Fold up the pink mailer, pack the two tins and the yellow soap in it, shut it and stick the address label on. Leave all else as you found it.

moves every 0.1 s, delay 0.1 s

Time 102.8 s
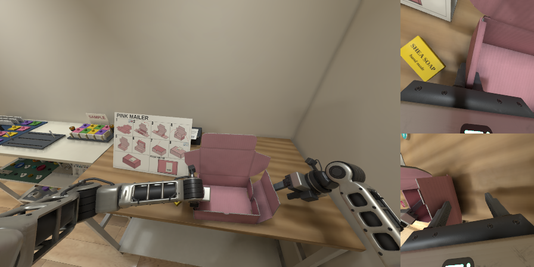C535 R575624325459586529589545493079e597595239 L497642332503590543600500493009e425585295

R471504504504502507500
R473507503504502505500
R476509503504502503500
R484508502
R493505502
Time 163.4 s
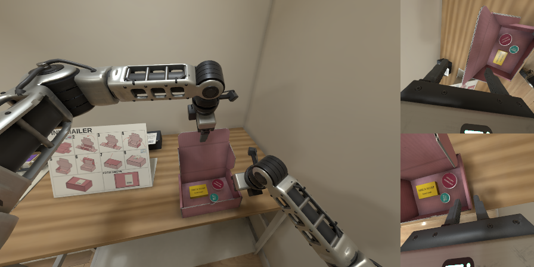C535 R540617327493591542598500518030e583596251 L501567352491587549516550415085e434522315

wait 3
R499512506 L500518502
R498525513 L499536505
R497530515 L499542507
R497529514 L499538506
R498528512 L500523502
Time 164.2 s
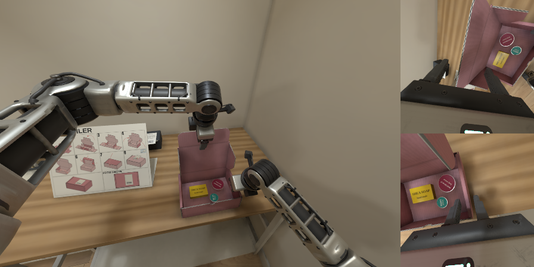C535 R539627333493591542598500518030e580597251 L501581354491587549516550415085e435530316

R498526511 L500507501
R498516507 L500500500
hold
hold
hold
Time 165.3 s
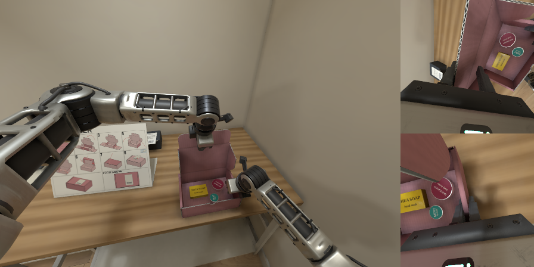C535 R538636337493591542598500518009e578597252 L501585354491587549516550415043e434531317

L500500500500500500460
L500500501500499500493
L500498501501499500495
hold
R501501499499499500500 L500499501
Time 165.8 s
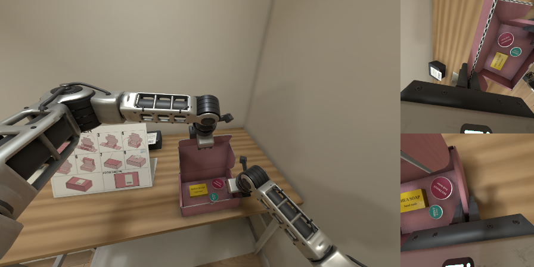C535 R538636337492590542598500518009e578598252 L501585353491587548516549414002e434531317

hold
hold
hold
hold
L498500508509500502500
L497502515517500503500
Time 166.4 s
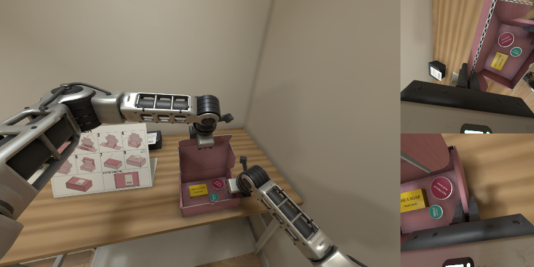C535 R538636337492590542598500518009e578597252 L501585355490585552516553417002e435532317

L496504518520500504500
L496506518520500504500
L496508517519500504500e507506502
Re501500500 L496509516518500504500e509506501
L496512516518499503500
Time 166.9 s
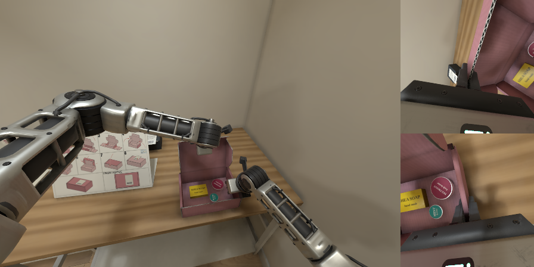C535 R538637337492591541598500518009e578597252 L499589364486560579511580441002e438535317

L496513516518499503500
L496515516517499504500
L496516514516500504500
L497512508509500502500
hold
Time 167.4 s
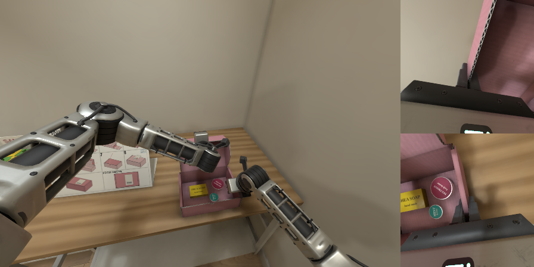C535 R538636337492591542598500518009e578597252 L498593372483531593506595469002e443542318

L499505499
hold
L499504497498499500540
L501499487492499499540
L503493475486500498540
L505489471484500497511e491485500
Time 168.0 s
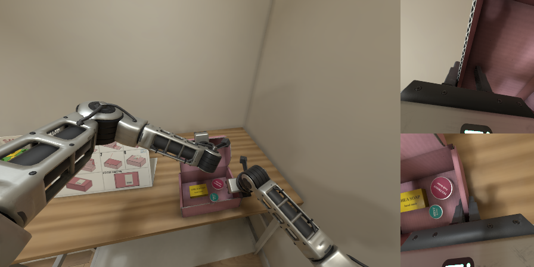C535 R538636337492591542598500518009e578597252 L498591366484541590508591459044e441539318

L505487472484500497500e494484500
L505486472483500497500
L505485473483500498500
L505482475484500498500
L505480477484500497500
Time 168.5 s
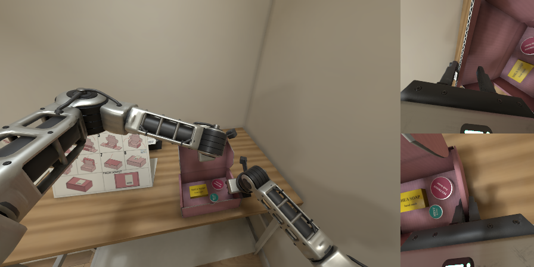C535 R538637337492591542598500518009e578597252 L501583351487567573512574434046e438533317

L504479480484500497500
L503479483485500498500
L502487490491500499500
hold
L500500500
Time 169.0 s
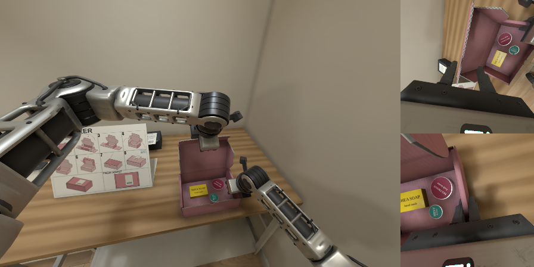C535 R538637337492591542598500518009e578597252 L503575344489581558514559420046e436528317

hold
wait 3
L499488510492500498500
L498477519485500497500
L496481525484500497500
L496493526485500497500
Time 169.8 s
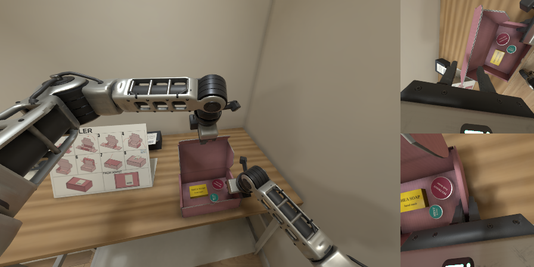C535 R538637337492591542598500518009e578597252 L502569350492588546516547413046e435526316

L496505523486500497500
L497513517488500498500
L499518508492500498500
L501522499494500499500e499508500
L501521490495500499500
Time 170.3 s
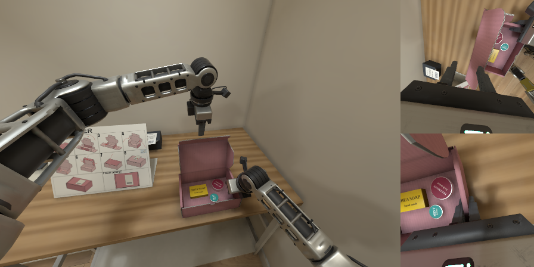C535 R538637337492591542598500518009e578597252 L500574358496597525517525405046e437530317

L503518483494500499500
L503518481493500499500
L503520482493500499500
L503521483495500499500
L502521485496500499500
